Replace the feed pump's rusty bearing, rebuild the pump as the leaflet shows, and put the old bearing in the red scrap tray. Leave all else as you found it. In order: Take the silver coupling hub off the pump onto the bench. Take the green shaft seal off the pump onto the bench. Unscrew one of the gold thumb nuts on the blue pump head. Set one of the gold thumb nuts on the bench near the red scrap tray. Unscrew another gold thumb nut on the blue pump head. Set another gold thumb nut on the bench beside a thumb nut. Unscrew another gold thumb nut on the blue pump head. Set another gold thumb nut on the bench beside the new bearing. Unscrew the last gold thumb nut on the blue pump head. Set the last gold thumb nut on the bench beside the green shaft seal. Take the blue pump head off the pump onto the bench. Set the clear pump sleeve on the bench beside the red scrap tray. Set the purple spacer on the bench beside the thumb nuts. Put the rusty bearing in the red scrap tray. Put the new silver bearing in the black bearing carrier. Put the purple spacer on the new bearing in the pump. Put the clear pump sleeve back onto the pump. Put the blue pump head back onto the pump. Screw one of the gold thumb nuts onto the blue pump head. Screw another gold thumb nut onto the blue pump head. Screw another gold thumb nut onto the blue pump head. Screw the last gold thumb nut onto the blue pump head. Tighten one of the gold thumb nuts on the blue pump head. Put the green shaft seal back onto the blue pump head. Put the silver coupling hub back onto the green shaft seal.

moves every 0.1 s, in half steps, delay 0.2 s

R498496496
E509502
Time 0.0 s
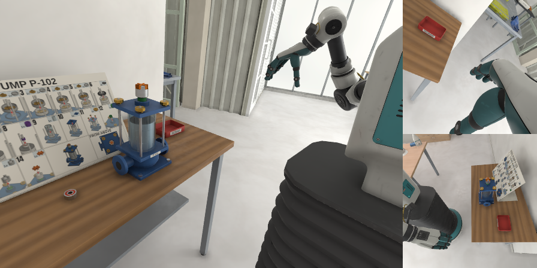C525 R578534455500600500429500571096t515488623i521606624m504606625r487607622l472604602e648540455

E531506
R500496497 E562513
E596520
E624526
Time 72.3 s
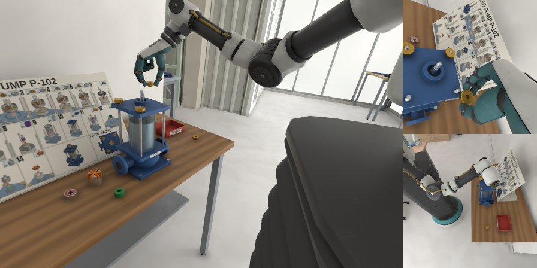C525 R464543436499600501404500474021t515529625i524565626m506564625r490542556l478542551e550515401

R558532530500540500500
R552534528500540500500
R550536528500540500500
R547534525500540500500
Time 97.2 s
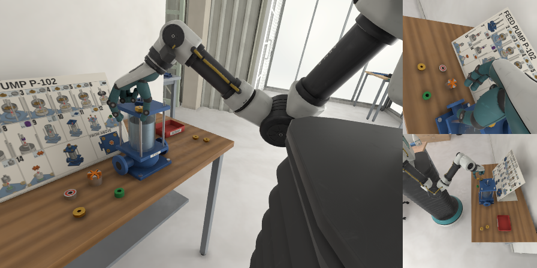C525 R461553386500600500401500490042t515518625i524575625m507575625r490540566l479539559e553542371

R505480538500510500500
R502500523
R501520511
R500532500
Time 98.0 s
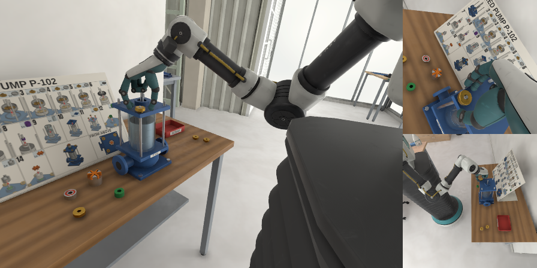C525 R463552398500600500400500501042t515518625i524575625m507575625r490540566l479539559e557537381

hold
R487498497500502500500
R474498500
R469496513
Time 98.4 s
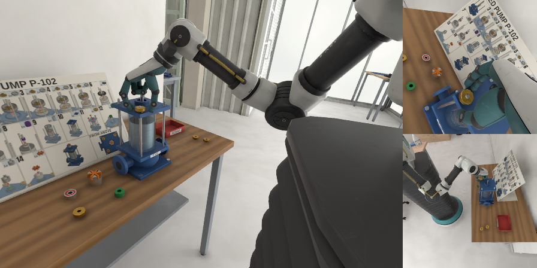C525 R463553398500600500400500501042t515518625i524575625m507575625r490540566l479539559e558537381

R471498526
R468498523t500505499
R461498507t500509499i500498500m499498500
R461498484t501514498i500495499m499496499r500501498l500500498
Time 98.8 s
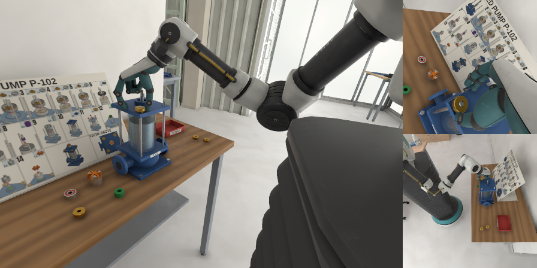C525 R458553401500600500400500502048t515512625i524575625m507575625r490540566l479539559e551537379

R470496465t503518498i499493499m500494499r500500497
R493496458t502500500i500502500m500502500r500500501l500500501
R515496460t501494501
R534498474
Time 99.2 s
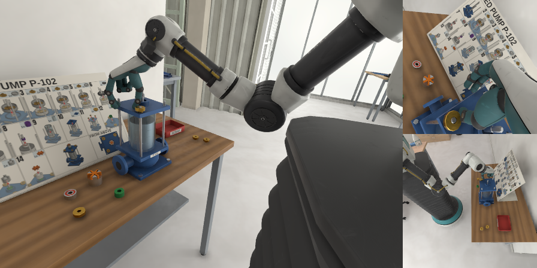C525 R451553400500600499400500502031t514525623i523570625m506571624r490540564l479540558e543537374

R542498490t500494501
R540498515t499493501
R530498533501500498500t496491501
R510498542t493491501
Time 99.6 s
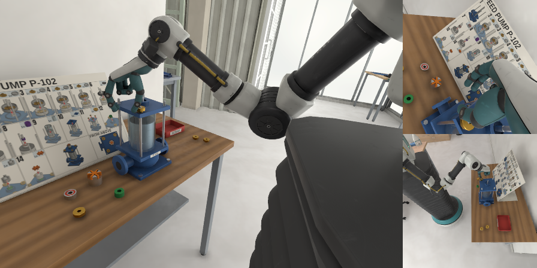C525 R454553394499600500400499502035t517525623i524574625m506574625r490540566l479539560e547540373

R488498542
R467496527t492502499
R459496505t496504499
R461496481t498504499
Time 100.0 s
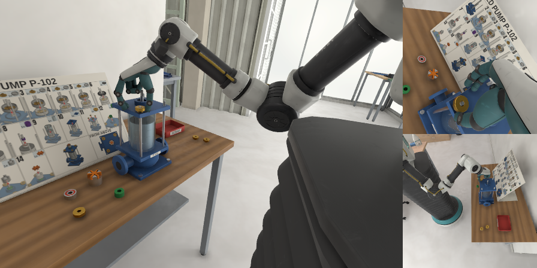C525 R458553401500600500400500502048t515512625i524575625m506575625r490540566l479539560e551537379

R475496467t502504500
R497496459
R516496459t506502501
R534498471t507498501
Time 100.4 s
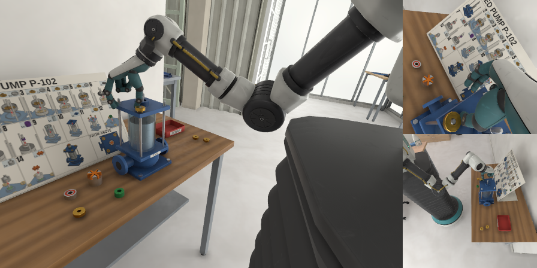C525 R451553400500600500400500502042t509518624i524575625m506575625r490540566l479539560e542537374

R543500489t507494501
R542500512t504491501
R533500530t500489501
R513498541t496490501
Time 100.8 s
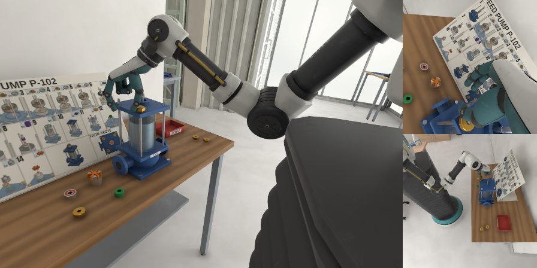C525 R455552394500600500400500502033t518526623i524575625m506575625r490540566l479539560e547540372

R491498542t495493501
R470498530t494499500
R460498508t493505500
R460496483t494508500
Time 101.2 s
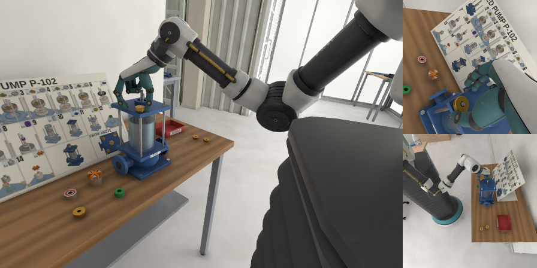C525 R459553399500600500400500502048t522512625i524575625m506575625r490540566l479539560e551537379

R471494466t497511500
R490494456t502511500
R513496456t507509500
R534498468
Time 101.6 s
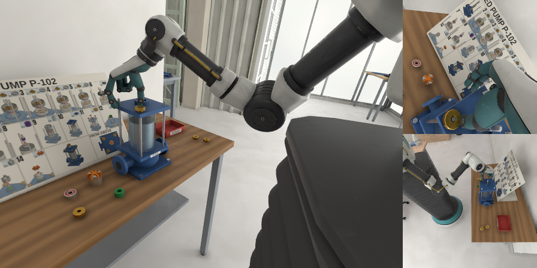C525 R452553401500600500400500502048t508511624i524575625m506575625r490540566l479539560e542537374

R544498490t507497500
R543500514t505493501
R533500532t501489501
R513500541t496487501
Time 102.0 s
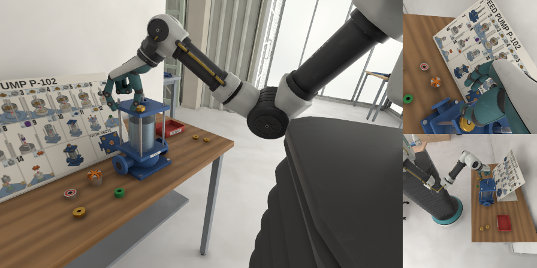C525 R455552394500600500400500502031t516529623i524575625m506575625r490540566l479539560e546540372

R493500543t494487501
R472498534t490494501
R459498513t490503500
R459496484t491509500
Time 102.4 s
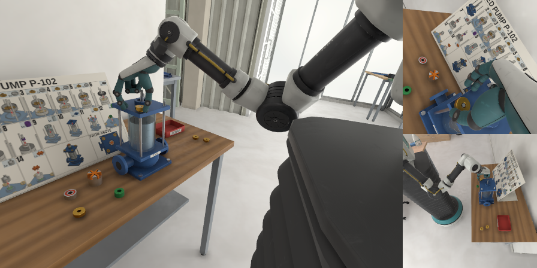C525 R459552399500600500400500502046t527514624i524575625m506575625r490540566l479539560e551537379

R467496465t493512499
R490494456t499513500
R513496456t504510500
R534496468t505505500
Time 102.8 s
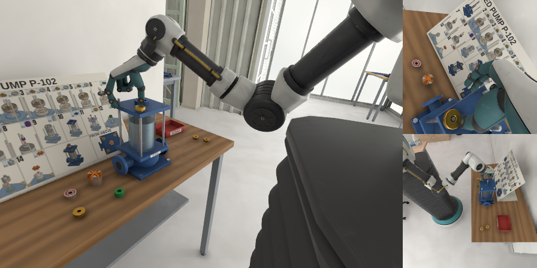C525 R451553400500600500400500502047t508512624i524575625m506575625r490540566l479539560e542537374

R544498487t505498501
R544500513t505493502
R534500531t503486503
R516502544t499481503
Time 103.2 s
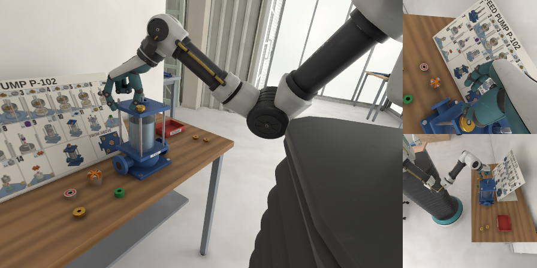C525 R455552394500600500400500502028t513532622i524575625m506575625r490540566l479539560e546540372

R497504547t492476503
R481504539t486473503
R472504524t477474503
R474504507t471478502
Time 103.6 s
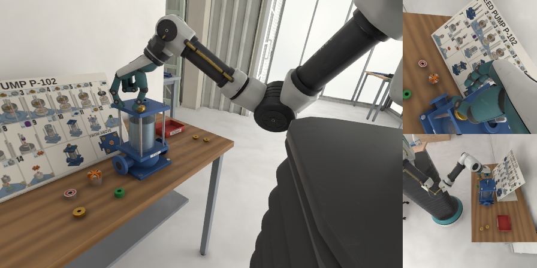C525 R456551398499600499400499502029t535531621i524575625m506575625r490540566l479539560e550537378

R482506490t469484500
R502506478t469489499
R522506474t473491498
R539504481t479490498
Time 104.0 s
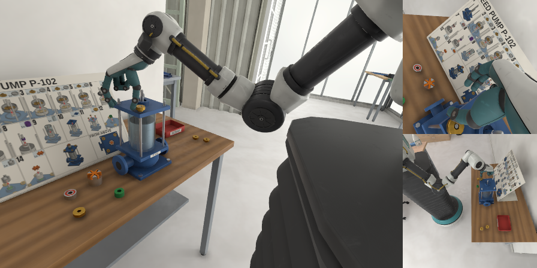C525 R450551398500600499400500503046t528514624i524575625m506575625r490540566l479539560e541537374

R551502495
R551502516t488482499
R547502531t488475499
R547502531t487467500
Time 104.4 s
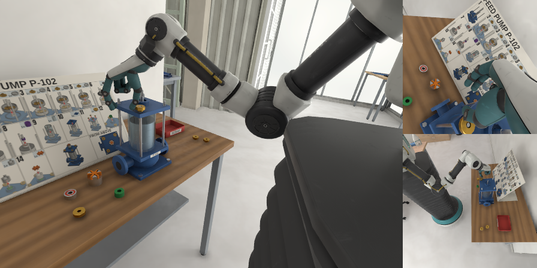C525 R454552394499600500400499502030t509530622i524575625m506575625r490540566l479539560e546540372

R549502522t486459501
R543500517t485454503
Rt483449504
Rt480449504
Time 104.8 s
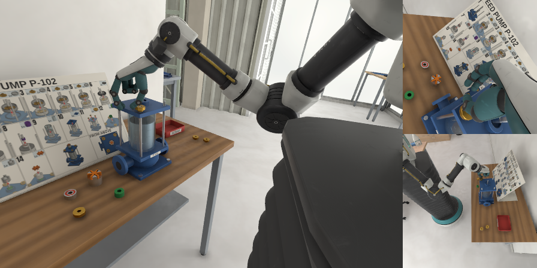C525 R458552395498600499400498502015t518545617i524575625m506575625r490540566l479539560e554538379

R517508517t481463496
Rt505506501
Rt511520502
Rt510521502
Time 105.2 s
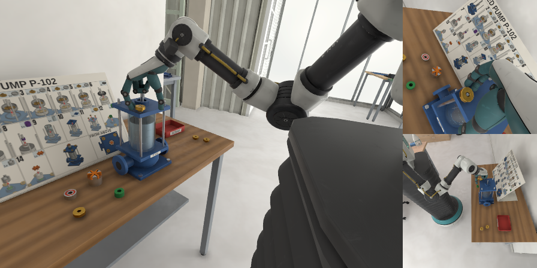C525 R464552399500600500400500502066t502494622i524575625m506575625r490540566l479539560e558537381

R495496493t506512500
R487496500t503507500
R478496505
R475496518
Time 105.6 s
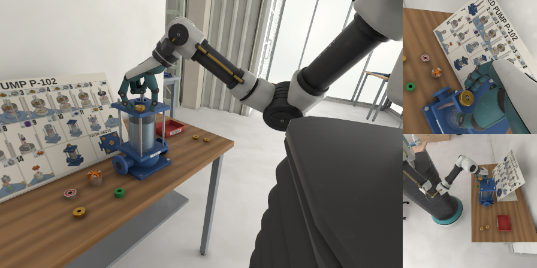C525 R462552398500600500400500502045t514514624i524575625m506575625r490540566l479539560e556538380

R474496525
R465496520t499506499
R458496501t499507499
R462496480t501507499
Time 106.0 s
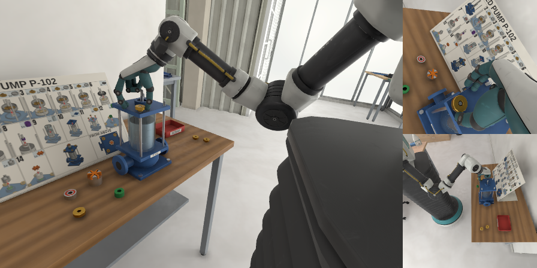C525 R458552401500600500400500502047t516513625i524575625m506575625r490540566l479539560e550537379

R476496463t502505500
R500496456
R519496461t503500501
R535498477t502498500
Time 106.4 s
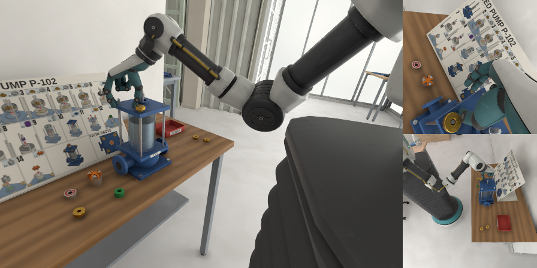C525 R451552399500600500400500502038t513521624i524575625m506575625r490540566l479539560e542537374

R542498496t501495501
R539498516t499492501
R527498533t496490501
R507500542t493490501
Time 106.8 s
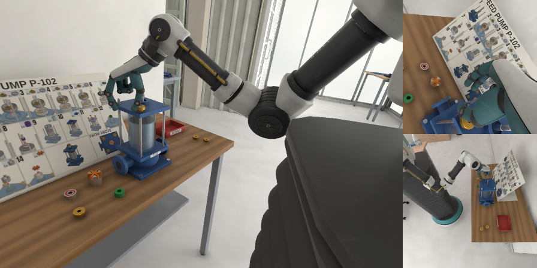C525 R456552394500600500400500502033t519527623i524575625m506575625r490540566l479539560e547540373

R486498543t492494500
R464496525t491501500
R457496501t494504499
R462496477t496505499
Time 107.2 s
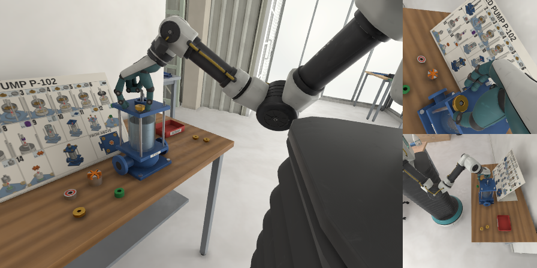C525 R458552401500600500400500502048t517512625i524575625m506575625r490540566l479539560e551537379

R478496464t499505499
R499496457t503504500
R520496462
R537498474t506498501
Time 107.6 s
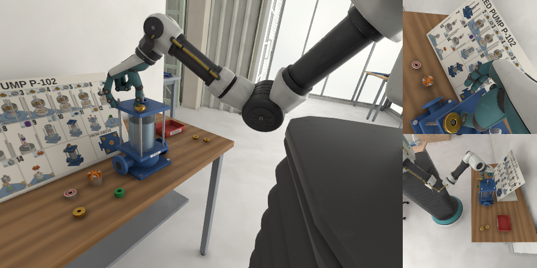C525 R451552399500600500400500502042t508518623i524575625m506575625r490540566l479539560e542537374

R545500493t506494502
R543502514t505489502
R532502534t501485502
R510500545t495483502
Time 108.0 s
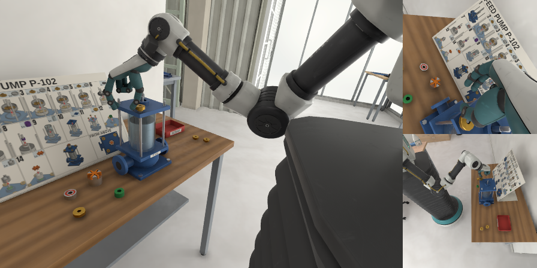C525 R455551394499600500400499502030t516530622i524575625m506575625r490540566l479539560e547539373

R490500544t490486501
R469498529t488496500
R458498504t492503500
R462496477t495505500
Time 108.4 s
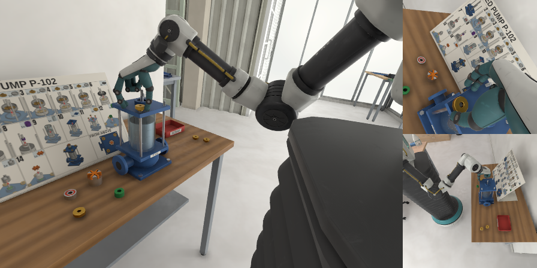C525 R458552401500600500400500502051t521509625i524575625m506575625r490540566l479539560e550537379

R478494461t498507500
R500494456t503508500
R519496458t507506500
R537500474t507500500
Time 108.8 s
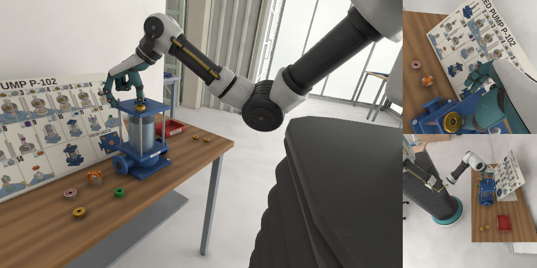C525 R451552400500600500400500502047t506513624i524575625m506575625r490540566l479539560e542537374

R546500494t506496501
R542500519t503494501
R528500536t498492501
R507500542
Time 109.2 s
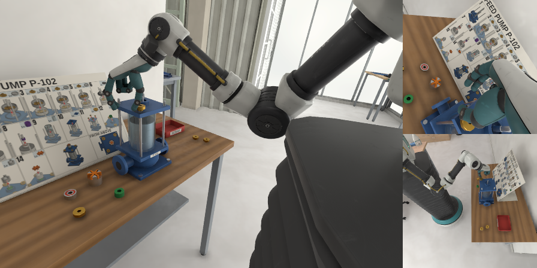C525 R455551394500600500400500502035t518524624i524575625m506575625r490540566l479539560e547540373

R485500537t494500500
R465498520t495504500
R459496500t497505500
R464496478t499505500
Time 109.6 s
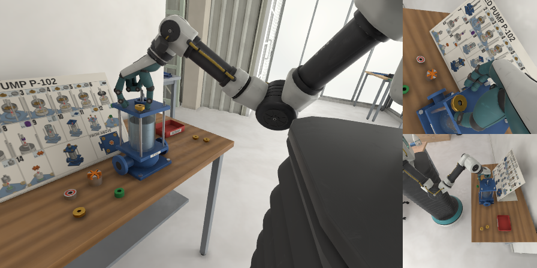C525 R458552401500600500400500502046t516513625i524575625m506575625r490540566l479539560e550536379

R480496465t501504500
R503496458t502502500
R522496464t503500500
R536498478
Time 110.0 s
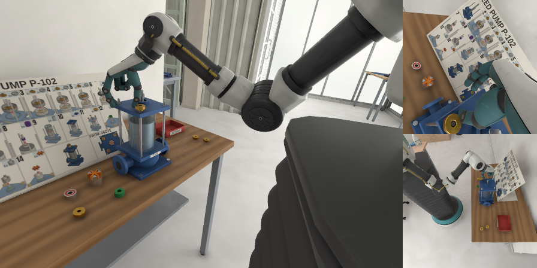C525 R450552399500600500400500502040t512519625i524575625m506575625r490540566l479539560e542537374

R542498496t501495500
R537498518t499494500
R531498528t496494500
R531498523t494497500
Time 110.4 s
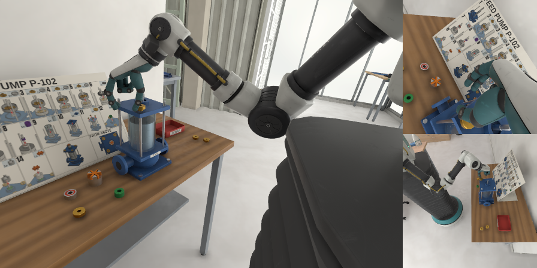C525 R456551394500600500400500502037t519523624i524575625m506575625r490540566l479539560e547540373

R526498509t494501500
R517498498t498502500
Rt500502500
Rt501502500
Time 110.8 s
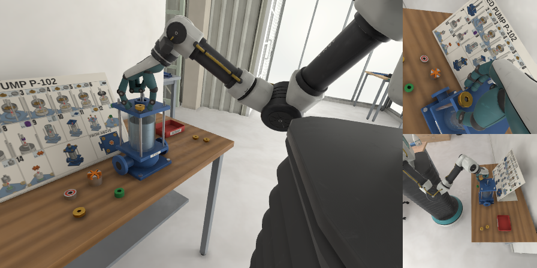C525 R462552398500600500400500502043t514516624i524575625m506575625r490540566l479539560e556537380

hold
hold
hold
hold
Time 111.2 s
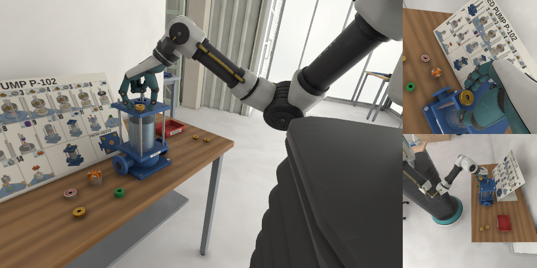C525 R463552398500600500400500502041t515518624i524575625m506575625r490540566l479539560e557537381

R500496500
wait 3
R500498497t500508500i500493500m500493500
R500500497500498500500t500512500i500489500m500489500
R501500496500500500500t500512500i500489500m500489500
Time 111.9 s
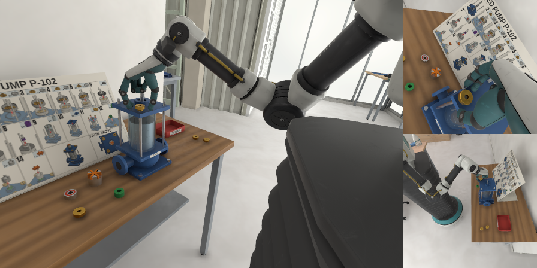C525 R463552398500600500400500502041t515518624i524575625m506575625r490540566l479539560e556537381

Rt500505500i500495500m500496500
Rt501503499i500501500m500502500r500500499l500500499
R501498498500498500500t502508497i499498499m500500499r500500497l500500497
R501498498500500500500t502512496i499495498m500497498
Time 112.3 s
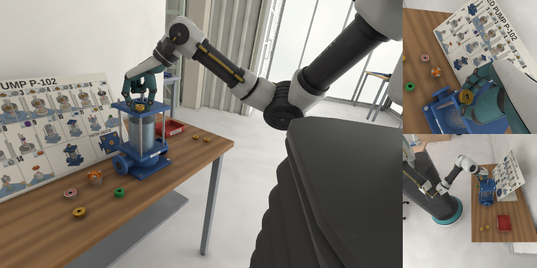C525 R463552398500600500400500502022t514527625i524565626m506564625r490540566l479539560e557537381

R498496499500494500500t502508497i499496498m500498498r500500497l501501497
R497496497500458500500t501508498i499493498m500496499r500500497
R498496499500416500500r500500497l501501498
R500496500500392500500t501510498r500500497l500500498
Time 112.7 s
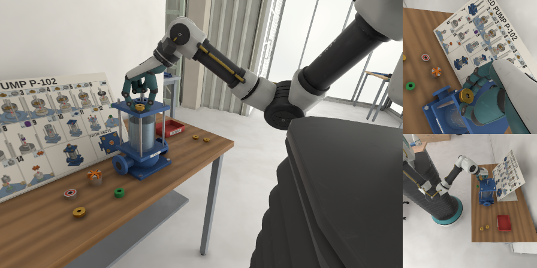C525 R463552398500600500400500500021t515529624i524566625m506564624r490540563l479540556e557537381

R501492498499394502500t502511498r500500497l500500498
R500480497499428502500t502512497i499492498m500496499l500500498
R499468494t501512497r500501498l500501498
R500456490t501513497m500495498r500501498l500501498
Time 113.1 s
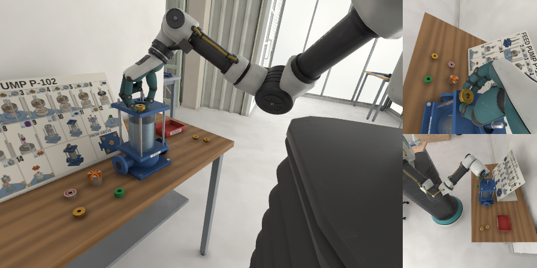C525 R463552399501600500420501440021t515529624i524566625m506564624r490540559l479541554e551529389

R500452482
R494466464500502500500
R487492443500504500500r500501499
R483522426500506500500
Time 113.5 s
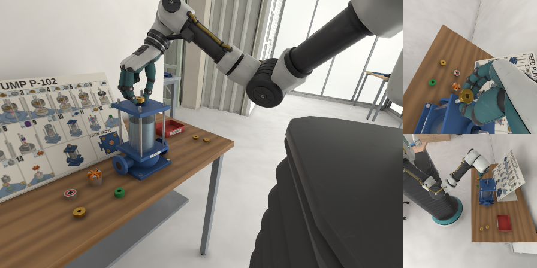C525 R462545397500600500429500430020t514529624i524566625m506563624r490541557l478542551e546526390

R480544417500508500500
R480566417500508500500r499502499
R482580421500508500500
R485592430500510500500
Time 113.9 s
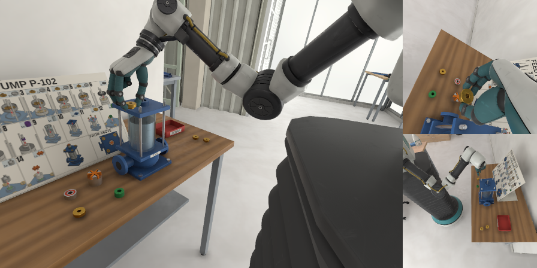C525 R459548384500600500426500433020t514529624i524566625m506563624r490542556l478542551e543533380

R487598440500510500500
R489602450502510501500
R492604460502510501500
R495606468502510501500
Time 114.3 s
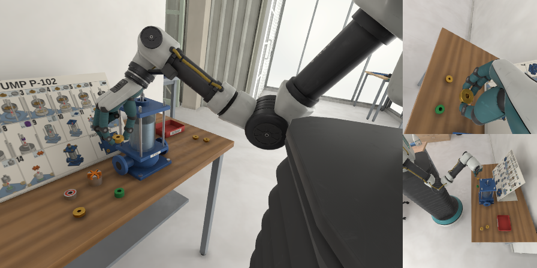C525 R455567370500600499422500438020t514529624i524566625m506563624r490543556l478542551e543543362

R496604476500508500500
R498596483500506500500
R499582492502504501500
R499566494502504501500
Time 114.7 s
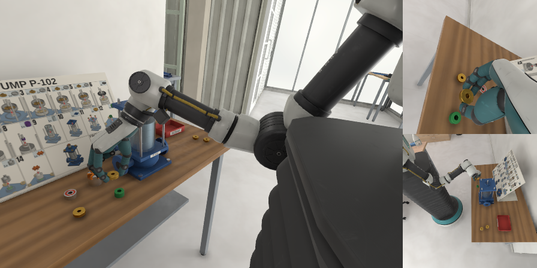C525 R454589363501600499418500443020t514529624i524566625m506563624r490543556l478542551e545548350

R500552497
R501536498
R501522498
hold
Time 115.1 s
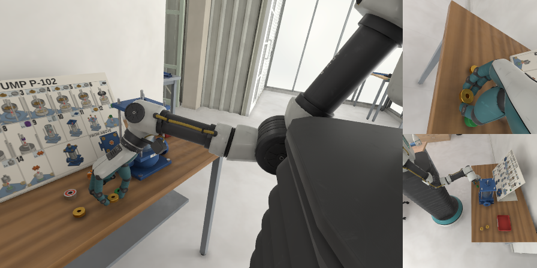C525 R454604362501600500417500445020t514529624i524566625m506563624r490543556l478542551e545548348

hold
R503500497
hold
hold
